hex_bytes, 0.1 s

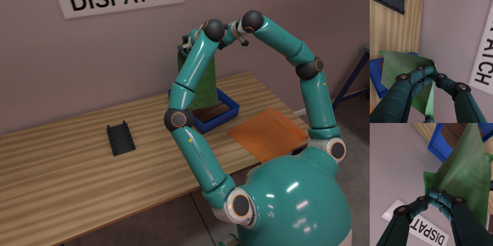R 142 463 937, -38 64 67, -38 55 -74, 0, tips 0 -5 146, 12 0 145, -12 6 149. L 6 464 858, -37 64 67, -32 -77 56, 0, tips 0 6 145, 12 -2 146, -12 -3 147. Base. Camera 977, 1 72 69, 100 -1 0

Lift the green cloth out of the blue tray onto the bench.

800800800800800800FFF800800800800800800800800800800800800800800800FFF8008008008008008008008008007D18DA7E7
